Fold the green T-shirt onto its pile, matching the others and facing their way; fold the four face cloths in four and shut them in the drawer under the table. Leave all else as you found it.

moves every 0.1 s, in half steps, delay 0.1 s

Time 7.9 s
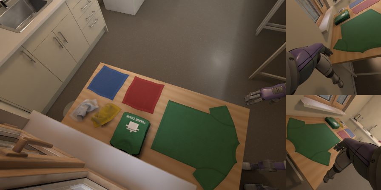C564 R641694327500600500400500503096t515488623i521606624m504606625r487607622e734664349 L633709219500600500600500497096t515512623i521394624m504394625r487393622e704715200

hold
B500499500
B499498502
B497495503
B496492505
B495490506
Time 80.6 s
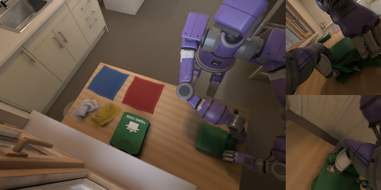C564 R618738292488599507587514453042t515518624i521575625m504575625r488574622e545687345 L606738263476597510589526462042t515482624i521424625m504425625r487425622e670683308

R498502502495500493500e483502504 L498502502495500489500
R498502502493500489500 L498502502494500485500
R498502502492500485500e471504508 L498500502493500481500
R498502502492500483500 L496502501491500479500
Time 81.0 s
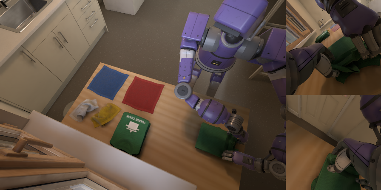C564 R618739292494600503588507453040t515519624i521574625m504574625r488575622e540688346 L606739263485599507591517461040t515481624i521425625m504426626r487425622e671681308

R496502501492500483500 L496502501491500479500
R498504502492500483500 L498502502491500479500
R498504502490500484500 L498502502491500479500
R498504502490500484500 L498502502491500481500
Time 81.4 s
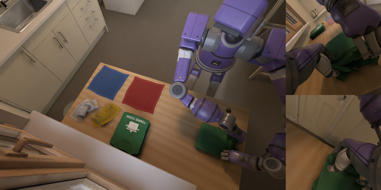C564 R618739292506600497588493453040t515519624i521574625m504574625r488575622e535692350 L606739263501600500592499460040t515481624i521425625m504426626r487425622e670678307

R498502502492500485500 L496502501492500483500
R500502498495500489500 L500502498494500485500
R509504495497500494500 L509504495495500491500e501488496
R517506492497500495500 L517506494497500495500
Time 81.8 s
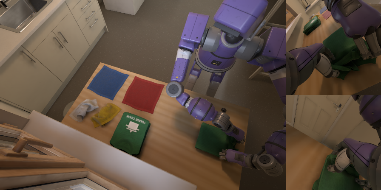C564 R618740292516598491587482453040t515519624i521574625m504574625r488575622e533695353 L606740263513599494591485461040t515481624i521425625m504426626r487425622e670676306

R521504493497500495500 L519504493499500496500
R519504493 L519504493499500496500
R519502491 L519502491
R521502491e518492488 L522502489
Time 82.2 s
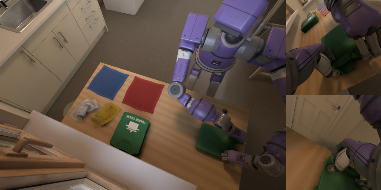C564 R623741290518598490586479454040t515519624i521574625m504574625r488575622e537696352 L611741261516598493590482461040t515481624i521425625m504426626r487425622e671675306

R521502491e516486486 L521502491
R519502491e516486486 L521502491
R519500491e518486486 L521500491
R521500491e520488489 L521500491
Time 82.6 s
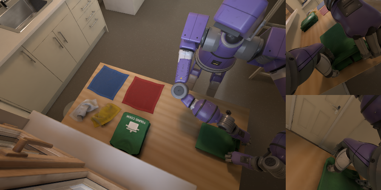C564 R627741288518598490586479454040t515519624i521574625m504574625r488575622e541693349 L615741259516598493590482461040t515481624i521425625m504426626r487425622e672675306

R521500491e521492491 L521500491
R517492494500502500500e514488490 L515492494502500502500
R505468497501508504500e497468481 L506468497503500506500
R498448500505510507500e489454478 L498448500503500508500
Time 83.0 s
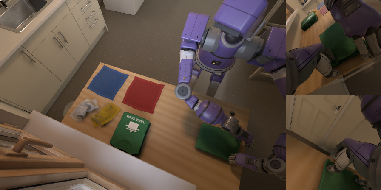C564 R631739286517598490586480452040t515519624i521574625m504574625r488575622e543689346 L619739258515599494591484461040t515481624i521425625m504426626r487425622e674674307

R495444503505510507500e491456481 L496444501505500511500
R497456504503510506500 L498454502505500509500
R498478500 L498478502
hold
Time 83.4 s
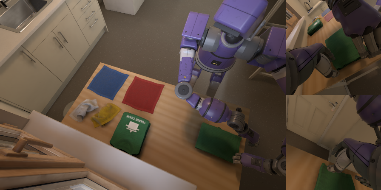C564 R630729287512599492583486445040t515519624i521574625m504574625r488575622e542682343 L618729258508600496592491461040t515481624i521425625m504426626r487425622e676671307

R500500500
hold
R495500503502502500500t500503500i500497500m500497500r500497500 L498500502t500497500i500503500m500503500r500503500
R480500515504514503500t500506499m500498499 L489500505t500495499m500502499
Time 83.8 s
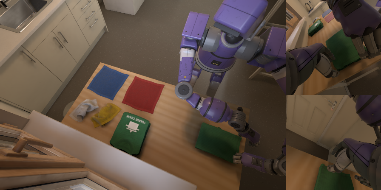C564 R630729287512599492582486445039t515520624i521574625m504574625r488574622e541682343 L618729258508600497592491461039t515481624i521426625m504426626r487426622e675671307

R464498529504526503500t501518496i500490498m500495499 L479500509500502498500t501483496i500510498m500506498
R457498534504532503500t500504500i500498500m500499500 L474500513501504496500t500498500i500502500m500501500
R455496534506534503500t501511498i500493499m500496500 L472500512t501491499i500506499m500504500
R457496532506534503500t499491502i500504501m500501501 L474500511500502498500t499507502i500496501m500498501
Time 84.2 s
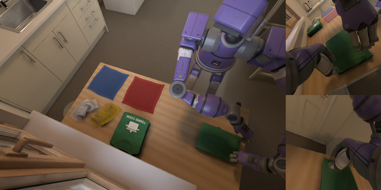C564 R621728294508599493568490428023t516531623i521567625m504570625r488572622e533685347 L613729260510599497591490459025t516472623i521432625m504430625r487428622e673672306

R459498533506532503500 L476500511502502498500
R457498532506532503500 L474500511503502496500
R455496532504532503500e474506515 L474500511501502496500
R457496532504532503500 L474500511500502498500
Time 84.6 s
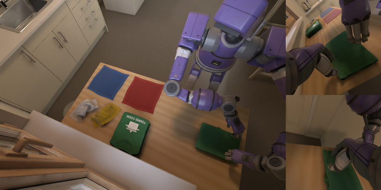C564 R611728301505600495549493413033t515523624i521571625m504571625r488572622e526688351 L607729263512599497590488457033t515477624i521429625m504429625r487428622e670672304

R457496532505534505500 L474500513500502498500t500501500
R457498532505534505500 L474500513500504498500
R457498532506532503500 L474502511500504498500
R457498532506532503500 L476502511503502496500e483494494
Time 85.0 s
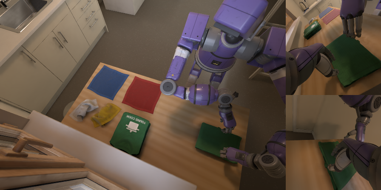C564 R602727308502600497525497403034t515522624i521571625m504571626r488572622e522691355 L602729265514599497588487455033t515477624i521429625m504429625r487428622e666673303

R459498531506532503500 L474500513
R467500520508534499500 L472500512501502496500
R472502510508536497500e501508506 L470504512
R477504505507534495500e503506505 L470506512499502496500
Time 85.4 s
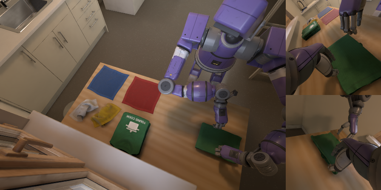C564 R594727313503600502499502400034t515522624i521571625m504571626r488572622e521693357 L596729268516599498588485454033t515477624i521429625m504429625r487428622e662672302

R479504505507536495500 L470506514499502494500
R477504507507536493500 L468506516501502494500
R477502505505536493500 L470504512501502494500
R477504505505536495500e502506502 L470504512501502496500
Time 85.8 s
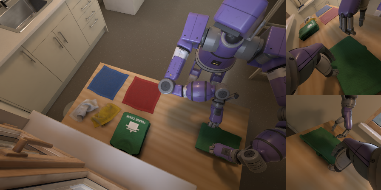C564 R589727314509599505473507404034t515522624i521571625m504571626r488572622e522696359 L589730271521598498586481453033t515477624i521429625m504429625r487428622e656672301

R477504505507536495500e497490495 L468506514499502496500
R477504507507536495500e494492497 L470506514499502494500
R477504505507536493500e494492499 L470504514501502494500
R477504507507536493500e489484494 L470506514501502496500
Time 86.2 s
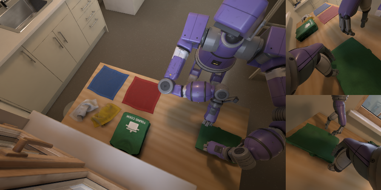C564 R585728316515599506448514415034t515522624i521571625m504571626r488572622e521695359 L583731274525597498584477451033t515477624i521429625m504429625r487428622e650673301

R475502507507536495500e485474490 L468504514499502496500
R475504507507536495500e483472490 L470506514499502494500
R477506503505538493500e485470490 L470506512501502494500
R484510496503538492500e491472489 L474508513501502496500
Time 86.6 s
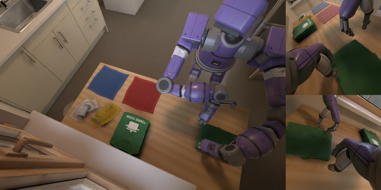C564 R580729317522597505428520434034t515522624i521571625m504571626r488572622e518689357 L576733276529596497583474450033t515477624i521429625m504429625r487428622e643673300

R493514489501536494500e500474486 L480510511500502498500
R498518488501536494500e504476484 L484512510500502498500
R498520488501536494500e506476483 L483512510500502498500
R496518485499536494500e508486487 L481512509499502496500
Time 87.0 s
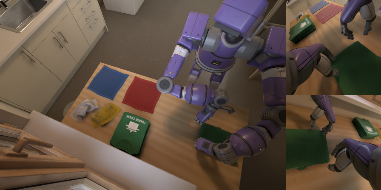C564 R579733314527596499413524456034t515522624i521571625m504571626r488572622e518684353 L572735279530595497581472449033t515477624i521429625m504429625r487428622e638674301

R496516485499538494500e511504495 L483512510
R496518487499538494500e514516500 L483510510500500498500
R496518487499538494500 L483512510501502496500
R496518487499536494500 L483512510
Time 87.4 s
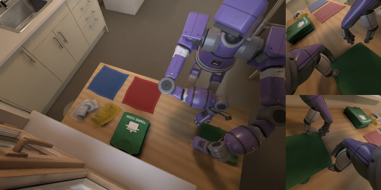C564 R578737311530595490406528482034t515522624i521571625m504571626r488572622e521686353 L568738281533594496580470448033t515477624i521429625m504429625r487428622e633675302

R498516488501532494500 L483510510500500498500
R499510494501520496500 L489506505500500498500
R500504498
L500500500
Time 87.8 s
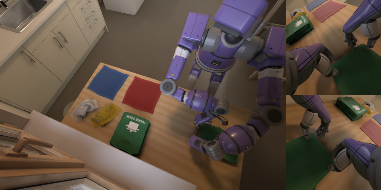C564 R578739309531594485405531497034t515522624i521571625m504571626r488572622e523689353 L566739282534594496579469448033t515477624i521429625m504429625r487428622e630675303

R500500500
hold
R500506500 L500506500
R500512500 L500512500
R500516500 L500516500
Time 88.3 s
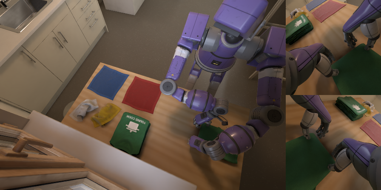C564 R578740309531594485405531497034t515522624i521571625m504571626r488572622e523689354 L566740282534594496579469448033t515477624i521429625m504429625r487428622e630675303

R500516500 L500514500
R500514500 L500514500
R500512500 L500512500
L500508500
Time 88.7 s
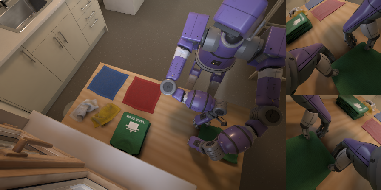C564 R578743309531594485405531497034t515522624i521571625m504571626r488572622e523691354 L566743282534594496579469448034t515477624i521429625m504429625r487428622e629677303

hold
hold
R500500500500500502500 L500500500502500502500
R500502500499500510500 L502502500505500507500
R504504499500500518500 L504506499508500513500
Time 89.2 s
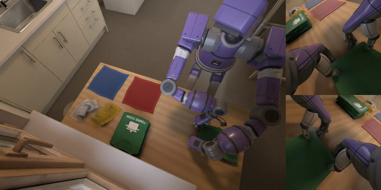C564 R577744309530594485405530497034t515522624i521571625m504571626r488572622e524691354 L566744282533594497580470448034t515478624i521429625m504429625r487428622e630678303

R506506499499500520500 L505506497510500517500
R504506499500500518500 L505506497512500518500
R502506500500502512500e518494488
hold
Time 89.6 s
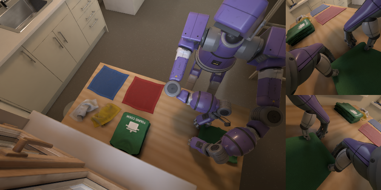C564 R578745309517597485401517497033t515522624i521571625m504570625r488572622e530690351 L566745282522597504582484446034t515478624i521429625m504429625r487428622e633681304

R500504500500500500500m500502500
Lt501500500
Rt500504500i500498500m500498501r500497500 Lt500498500i500503500m500502500r500503500
R502504500t500505500i500495500m500496501r500495500 Lt500495500i500505500m500504500r500505500
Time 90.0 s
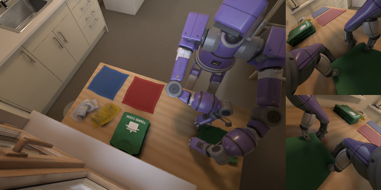C564 R578745309516598485401516497033t515523624i521571625m504570625r488571622e530690350 L566745282522597504582484446033t515478624i521429626m504429625r487429622e633681304

R504504501t500505500r500495500 L502504498i500506500m500505500r500505500
R504506501t500505500i500495500m500495500r500495500 Lt500495500i500506500m500505500r500505500
R504506501t500505500i500495500m500495500r500495500 L504504499t500495500i500506500m500504500r500505500
R504506501t500506500i500495500m500495500r500495500 L505504497t500495500i500506500m500505500r500505500
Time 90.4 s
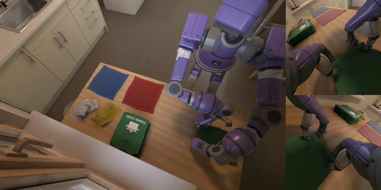C564 R579745309516597484401516497022t515527625i521565625m504564625r488564622e531690350 L567745281522597504582484446023t515475625i521436626m504436625r487435622e633681304

R504506499t500506500i500495500m500495500r500495500 Lt500494500i500506500m500505500r500505500
Rt500507500i500494500m500495500r500495500 L502506498t500494499i500507499m500505500r500505500
R504508501t500507499i500494500m500495500r500495500 L504506499t500493499i500507499m500505500r500505500
R504508501t500503499i500493499m500495500r500495500 L505506497t500497499i500507499m500505500r500505500
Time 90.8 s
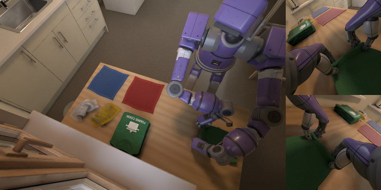C564 R579745308516597484401516497014t515530625i521560626m504558626r488558622e531690350 L567745281522597504582484446014t515472625i521443626m504441625r487442622e634681304

R504508501i500492499m500494500r500495500 L505506497i500506500m500505500r500505500
Ri500492499m500494499r500495500 Li500507500m500505500r500505500
R502508500i500492499m500493499r500495500 Lt500498500i500508499m500506500r500505500
Ri499492498m500493499r500494500 Li500508498m500506499r500505500
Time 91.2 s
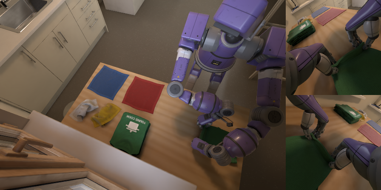C564 R580745308516597484401516497009t515530625i522555627m504554626r488551622e532690350 L568745281522597504582484446011t515473625i521447626m504446626r487448622e634681304

Ri499492498m500493499 Li500505499m500507499r500505500
Rt501512497i499492497m500496497 Lt500487497i499508497m500504498
Rt503530489i498482492m501492494 Lt502469489i497517492m501508495
Rt505544478i497474487m501487492 Lt505455479i496526487m501512492
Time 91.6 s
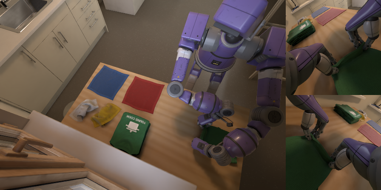C564 R580745308516597484401516497005t515531625i521551626m504551626r488547622e532690350 L568745281522597504582484446003t516469624i522451625m504450626r487453622e634681304

Rt506546475i497473485m501485492 Lt505456476i495527485m501514492
Lt505457476
Rt506545475i497472485 Lt505456476i495528484m500515492
Rt506546474i497472484m502484491 Lm501516492
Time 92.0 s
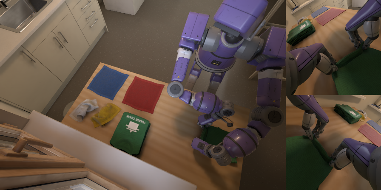C564 R580745308516597484401516497003t515533624i521551626m504551626r488547622e532690350 L568745281522597504582484446001t516467624i522451625m504450626r487453622e634681304

Rm502483491 Lt506455475
Ri497471484 Lm503516491
hold
Rt507547474
Lm503516491
Ri496471484
hold
hold
hold
Rm502482491
hold
Rm502482490
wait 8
R500504502 L501502496500498502500
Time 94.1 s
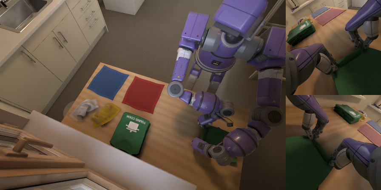C564 R580745308516597484401516497003t515532624i522550626m504551627r488547622e532690350 L568745281522597504582484446001t516467624i522451625m503451626r487453622e634681304

R493486505501494506500 L501484496503494505500
R487466508500490512500t506548474e488466486 L501464496507488509500t506455475e525486491
R483458510500486514500e483444479 L498454498506484513500
R478456511500484514500e480438481 L498454498506482513500
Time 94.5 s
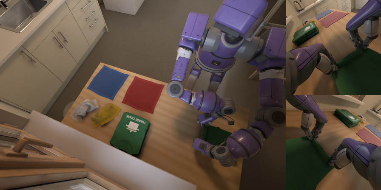C564 R578740309511598485401510492002t515533625i522550626m504551627r488547622e531687349 L568740281517598508586489450001t516466624i522451625m503451626r487453622e637680303

R476458511500484512500t506548473e480442485 L496456499506482513500t506455475
R475458509498482512500e479444489 L496456499506480513500
R473456506498480514500e479446493 L496456497506478513500
R473456506498480514500e478448497 L496456497504478513500
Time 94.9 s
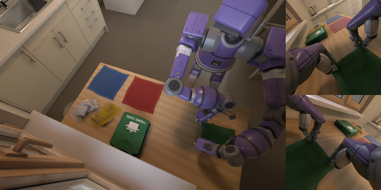C564 R571729311502599484403499477002t516534625i522551626m504551627r488547622e525671345 L566729281504599515594501465001t515466624i522450625m503450627r487453622e647678302

R471460504498480514500e478452501 L498458500504478513500
R473462502496482512500e477458503 L498460500504480513500
R484474502497488508500 L498476498503486508500
R494492501
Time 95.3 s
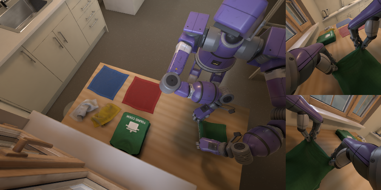C564 R566722312497598482407491466002t516534625i522551626m504551627r488547622e521664345 L565722281494598517597509478001t515466624i522450625m503450627r487453622e653677302

L500500498m503517490
L500500500
hold
hold
hold
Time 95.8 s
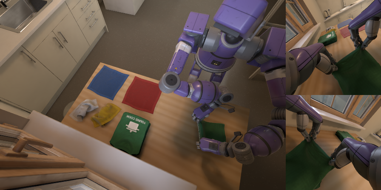C564 R565722312496598481407490465001t517535625i522552626m504551627r488547622e520663345 L565721281494598517597510479001t515466624i522450626m503450627r487453622e654677302

hold
hold
hold
hold
hold
hold
Rt505546473
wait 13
R486482500499492506500e490468503 L498482498501490506500
R474464500497482510500e479438507 L496464497501480510500
R468456500494478511500e472440514 L496458499500476512500
R466458497494478513500e467462520 L496460499502476514500
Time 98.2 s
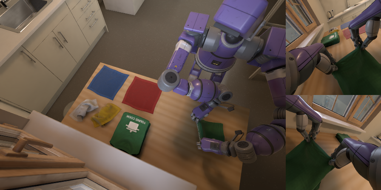C564 R562717311493598479411485457001t517535625i522552626m504551627r488547622e517653347 L565716281487598517598515488001t515466624i522450626m503450627r487453622e659676303

R464458495494476513500 L496456497502474514500
R467460493492476511500 L496460497500474514500
R467456491492476511500 L496458497498474514500
R465456491492476511500 L496458499498474514500
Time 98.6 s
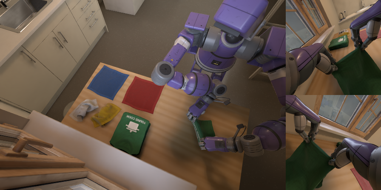C564 R554707310489595472422475443001t518535625i522552626m504550627r488547622e509645353 L563707280474596513596525507001t515466624i522450626m503450627r487453622e666674304

R465458489490476511500 L496458497498474514500
R464458485490476511500 L496458497498472514500
R466458483491476509500e461464549 L494458497498472514500
R468458483489474509500i495469483e460464555 L494458497496474514500
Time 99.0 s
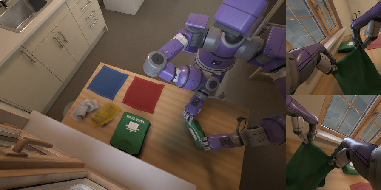C564 R547698307487592464435465432001t518535625i522552626m504550627r488547622e500637362 L562698279463593505590535526001t515466624i522450626m503450627r487453622e672671305

R466456481489474509500 L494458497496474512500
R467456477489474509500 L495456495494472513500
R467460475489474507500 L497462495494472511500
R469458474487474506500 L497460495494472511500
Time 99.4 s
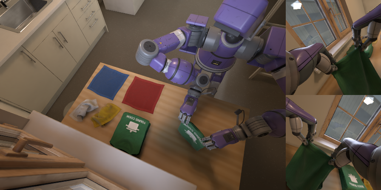C564 R540689302490588454452455424001t519536625i522552626m504550627r488547622e491633376 L560689278454589493579544541001t515466624i522450626m503450627r487452622e674671306

R470458472487474506500 L495458495492470511500
R470458470487474506500e474496559 L495458495492470511500
R472458468487474504500e478498554 L495458495490470511500e480508495
R474458466488472502500e484504546 L495460495490470511500
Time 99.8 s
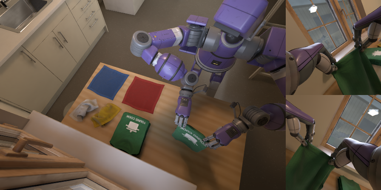C564 R534679295495583445470446421001t519536625i522553626m504550627r488547622e486632388 L559679277450584478565553555001t514466624i522450626m503449627r487452622e671673305

R475458464486472502500e484506542 L495458493490470511500
R476462466488474502500 L495462493491472509500
R485474478492484501500 L497476495493482505500
hold
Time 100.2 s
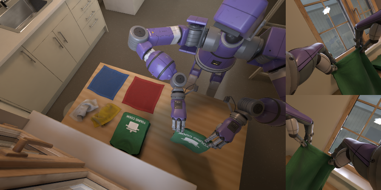C564 R529671288505578438487439422000t520536624i522553626m504550627r488547622e483633395 L558670275451578462549561563001t514465624i522450626m503449627r487452622e664675304

L502500500
hold
hold
hold
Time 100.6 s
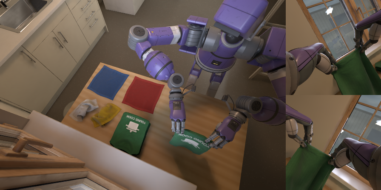C564 R529670287506578438487438422000t520536624i522553626m504550627r488547622e483633395 L558670275451578461548561563001t514465624i522450626m503449627r487452622e664675304

hold
hold
B500497500
B499493500
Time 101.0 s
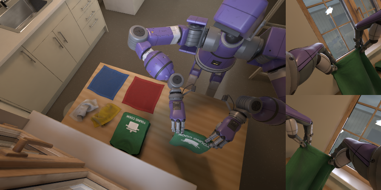C564 R529670287506578437487438422000t520536624i522553626m504550627r488547622e483633395 L558670275451578461548561563001t514465624i522450626m503449627r487452622e664675304

B499489500
B498485500
B498482500
B498479500
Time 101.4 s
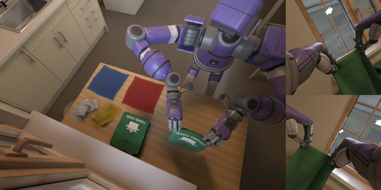C564 R525670290506578438487439422000t520536624i522553626m504550627r488547622e478633398 L553670277451578461548561563001t514465624i522450626m503449627r487452622e659675307

B498475500
R498500500 B497472500
B497471500
B497468500
